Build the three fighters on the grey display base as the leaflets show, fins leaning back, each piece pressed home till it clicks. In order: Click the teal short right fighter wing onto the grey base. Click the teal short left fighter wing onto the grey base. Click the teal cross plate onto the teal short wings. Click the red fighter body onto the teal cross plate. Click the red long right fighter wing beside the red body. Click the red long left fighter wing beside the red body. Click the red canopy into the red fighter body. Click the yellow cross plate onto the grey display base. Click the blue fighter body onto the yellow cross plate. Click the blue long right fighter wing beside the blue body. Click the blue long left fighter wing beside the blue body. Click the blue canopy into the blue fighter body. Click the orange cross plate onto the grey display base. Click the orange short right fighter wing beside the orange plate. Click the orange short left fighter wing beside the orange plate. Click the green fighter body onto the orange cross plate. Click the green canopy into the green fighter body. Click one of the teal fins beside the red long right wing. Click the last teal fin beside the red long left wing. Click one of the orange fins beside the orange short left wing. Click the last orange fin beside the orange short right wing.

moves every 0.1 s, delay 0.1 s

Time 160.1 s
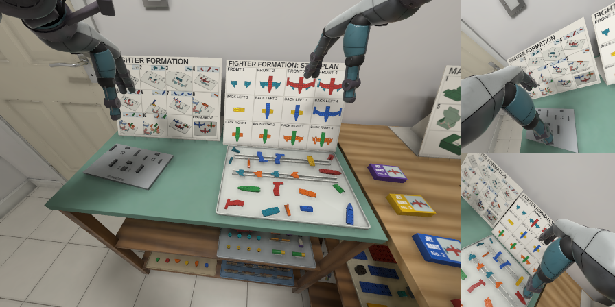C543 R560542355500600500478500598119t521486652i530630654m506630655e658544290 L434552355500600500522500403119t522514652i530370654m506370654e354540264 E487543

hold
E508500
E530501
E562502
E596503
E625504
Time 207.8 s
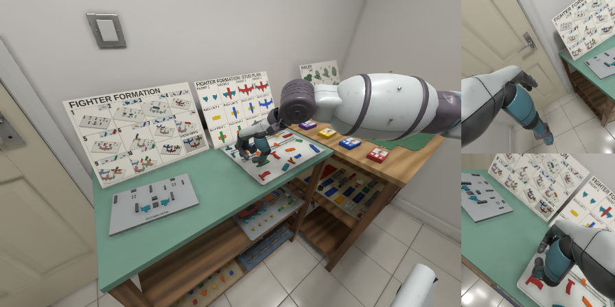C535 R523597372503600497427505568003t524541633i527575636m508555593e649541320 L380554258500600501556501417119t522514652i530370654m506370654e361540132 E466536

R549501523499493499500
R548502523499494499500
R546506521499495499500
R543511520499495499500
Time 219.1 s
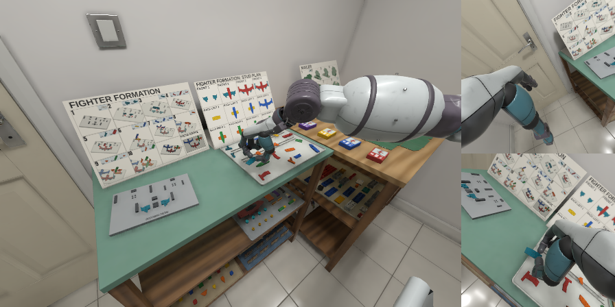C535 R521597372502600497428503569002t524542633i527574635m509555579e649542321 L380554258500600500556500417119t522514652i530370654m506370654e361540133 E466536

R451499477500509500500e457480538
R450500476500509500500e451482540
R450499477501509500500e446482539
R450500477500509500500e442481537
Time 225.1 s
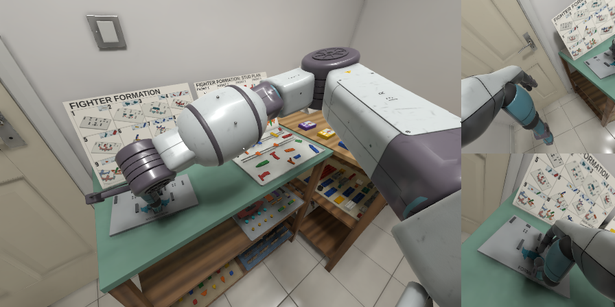C535 R446611338500600500457500590002t524542634i527575636m509554593e559528362 L380555258500600500556501417119t522514652i530370654m506370654e361540133 E466536

Rt500504500i501494500
Rt500503500
Rt500504500i500495500
Rt500504500
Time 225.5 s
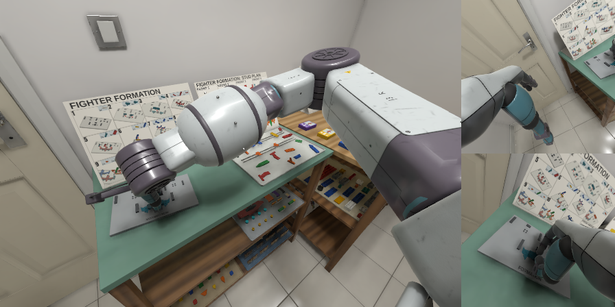C535 R446611338500600500457500590000t524547634i528568636m509554593e559528362 L380555258500600500556500417119t522514652i530370654m506370654e361540133 E466536

Rt500504500
R500501500t500502498i500497498m500500499
Ri501496498m500500497
R500502500m500499496
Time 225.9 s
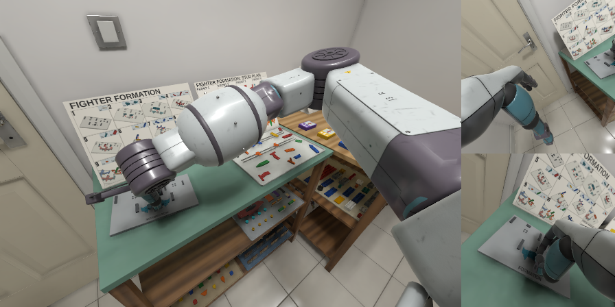C535 R446611338500600500457500590000t524550634i527567636m509554593e559528362 L380555258500600500556500417119t522514652i530370654m506370654e361540133 E466536

R500502500t500502499m500500496
R500504500m500500496
R500507500
R500509499m500501498
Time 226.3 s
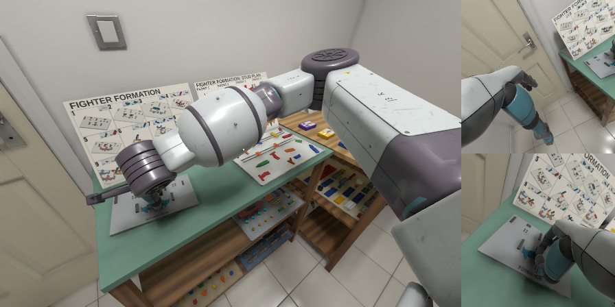C535 R446612338500600500457500590000t524549633i528565635m509554588e559529362 L380555258500600500556501417119t522514652i530370654m506370654e361540133 E466536

R500511499t501503499
R500513499t501506498i500495499m500501498
R500515500m500500496
R500518500e496505501
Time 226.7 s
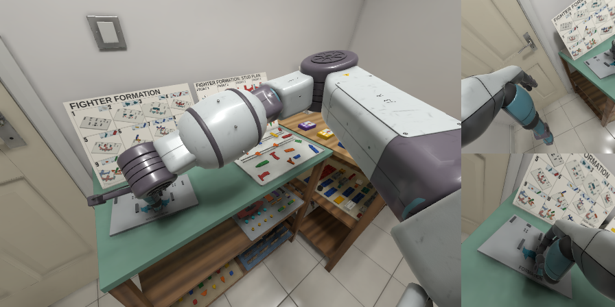C535 R446613338499600501457499590000t524549632i528564634m509555586e559530363 L380555258500600501556501417119t522514652i530370654m506370654e361541133 E466536

R500519499i501495499m500500496
R500519499m500500497
hold
Rm500501498
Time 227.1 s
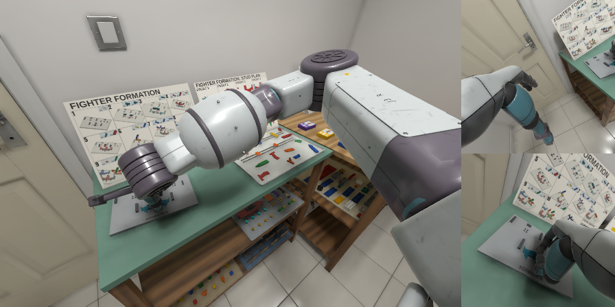C535 R446613338498600501457498590000t524549631i528564632m509555581e559529363 L380554258500600501556501417119t522514652i530370654m506370654e360541133 E466536

hold
hold
R500509500
R500501499
R500497499t501503500i500498501m500499503
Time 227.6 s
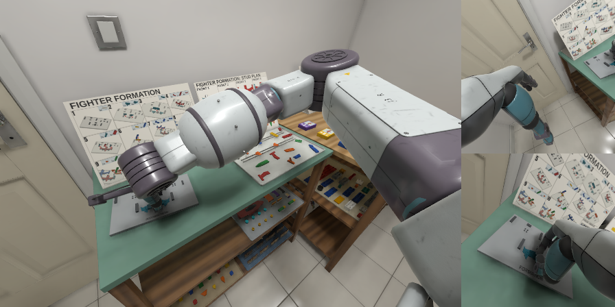C535 R446612338499600500457499590000t524549632i529564633m509556579e559529363 L380554258500600501556501417119t522514652i530370654m506370654e361540133 E466536

R500494499t501499500i499504501m500500507
R500488500t500496501i498507501m500497511e501490499
R502482501i499507500m500498510e503488498
R507477505m500500507e512486497 Le499500499
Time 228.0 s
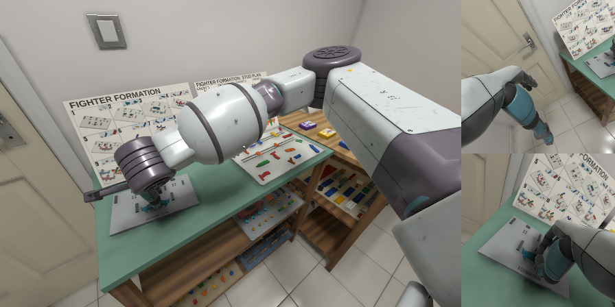C535 R446609338499600500457500590000t524547633i527569635m509554588e560527362 L380554258500600500556501417119t522514652i530370654m506370654e361540133 E466536

R514474511t500499500i500501500m500500503e525488497
R524475521t500496500i499503500m500501502e539488495
R535483528t500495500i499505500e550496493
R540489534e559501491
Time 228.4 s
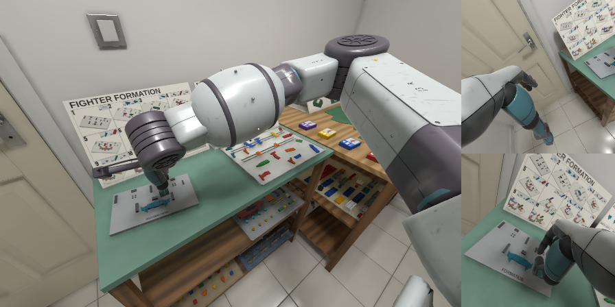C535 R454599344500600500457500590000t524544633i527573635m509554593e569522361 L380554258500600501556501417119t522514652i530370654m506370654e361540133 E466536

R542495535500499500500e559506488
R543499536e558508485
R543500535500499500500e556511483 Le499499500
R543500535e554512481
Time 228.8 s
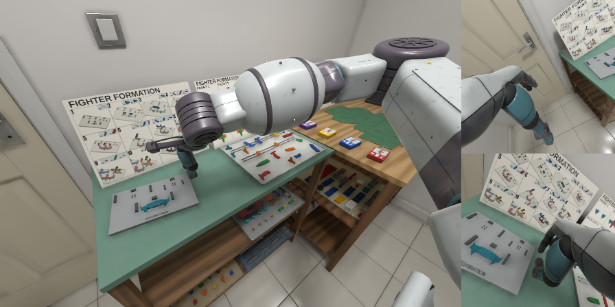C535 R472596358500600500456499590004t524541633i526577635m509554593e594522355 L380553258500600501556501417119t522514652i530370654m506370654e361540133 E466536

R542499536500499500500e550512480
R543502536e547513478 Le499500500
R542501536500499500500e544512477
R543502535e542513476
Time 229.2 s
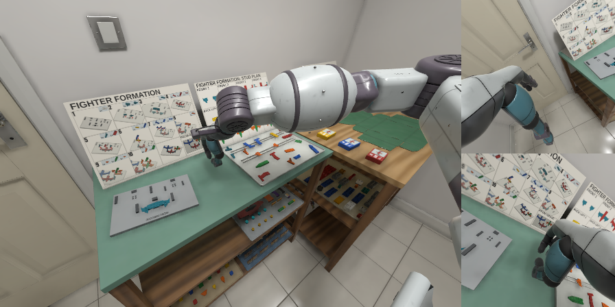C535 R489597373500600500455500589004t524541633i526577635m509554593e615529347 L380555258500600500556500417119t522514652i530370654m506370654e361540132 E466536

R542499536500499500500e538510476
R543500535e534511477
R543500535500499500500e529512478
R543500536e526511479
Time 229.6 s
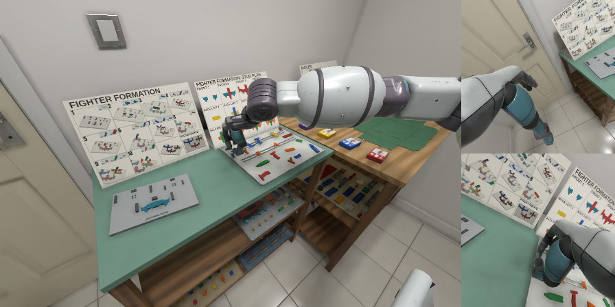C535 R507597388500600500453500588004t524541633i526577635m509554593e631533338 L380554258500600501556501417119t522514652i530370654m506370654e361540133 E466536

R543500536501499500500e523509479
R542500535
R542500535500499500500
R543501536500499500500
